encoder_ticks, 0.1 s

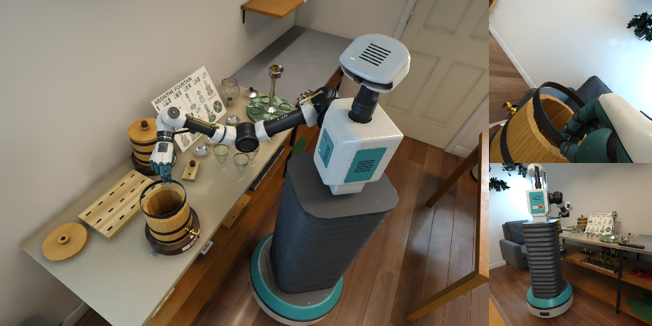R joints 56 6 65 65 -99 -63, 621 -94 1038, 8 38 -92, 13 91 39, 0, tips 15 42 123, 23 53 125, 6 52 125, -10 43 56, -22 42 51. Torso joints 377. Base. Camera 459 600 1857, -12 -66 -74, -99 15 3
2684,2116,2785,2783,919,1332,0,15,42,123,23,53,125,6,52,125,-10,43,56,-22,42,51,377,0,0,2048

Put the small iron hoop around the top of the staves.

2676,2127,2762,2821,935,1285,0,21,83,97,17,26,109,3,24,104,-10,43,56,-21,42,51,377,0,0,2048
